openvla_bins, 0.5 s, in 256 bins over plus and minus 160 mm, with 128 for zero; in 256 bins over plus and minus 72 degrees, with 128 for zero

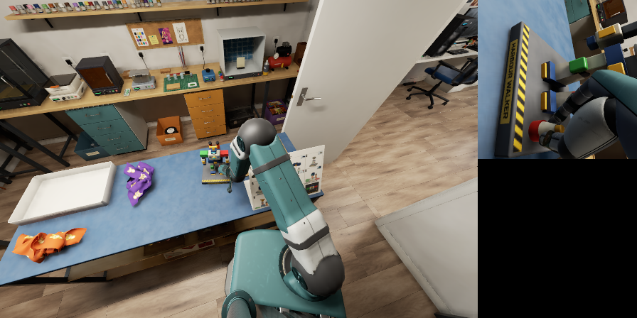R -66 89 962, 20 29 94, -81 -49 32, 3, tips 16 34 123, 16 59 125, 7 45 63. Base. Head 7 53. Camera 1685, 0 -59 -80

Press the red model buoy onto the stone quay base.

128 128 128 128 128 128 32 123 90 147 119 168 150 128 128 128 128 128 128 128 128
